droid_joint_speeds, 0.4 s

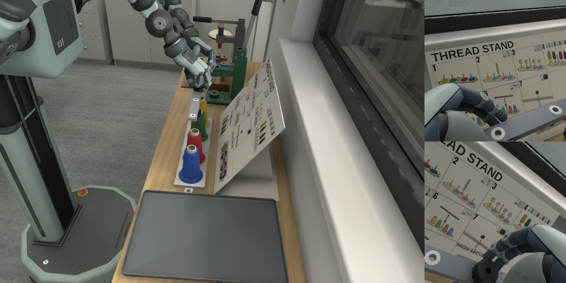R joints 140 -9 44 110 45 1 46, 494 -3 1006, 6 16 -98, 93 -37 -1, 23, tips 10 23 104, 21 58 105, 4 57 105, -9 34 50. L joints 122 58 37 121 6 9 -22, 495 132 992, -1 -71 -70, -100 1 0, 22, tips 12 -22 104, 20 -57 105, 6 -56 105, -8 -34 55. Torso joints 754. Base. Camera 558 -788 1430, -1 78 -62, 100 6 7

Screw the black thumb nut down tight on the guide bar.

[-0.07, 0.67, -0.28, 0.17, -1.03, 0.33, -1.93, 0.64, -0.001, -0.013, 0.001, 0.000, 0.011, 0.000, 0.000, 0.012, 0.001, 0.000, 0.000, 0.000, 0.01, 0.01, 0.00, 0.00, 0.00, -0.01, 0.00, 0.72, 0.000, 0.000, 0.000, 0.000, 0.000, 0.000, 0.000, 0.000, 0.000, 0.000, 0.000, 0.000, -0.001, 0.000, 0.000, 0.000]
